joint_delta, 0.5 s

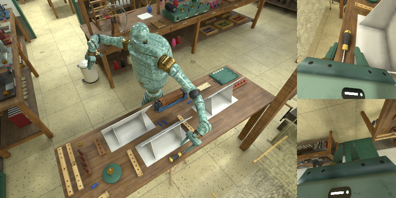R joints 101 66 -72 124 120 -121 108, 461 -313 376, 44 -10 -89, 21 98 0, 22. L joints -12 51 39 63 -103 76 -94, 366 673 95, 74 -19 -64, -26 -97 0, 52. Torso joints 348. Base. Camera 910 942 1279, -44 -50 -74, -71 71 -6

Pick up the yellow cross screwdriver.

L616450453353529483354500 B500500500
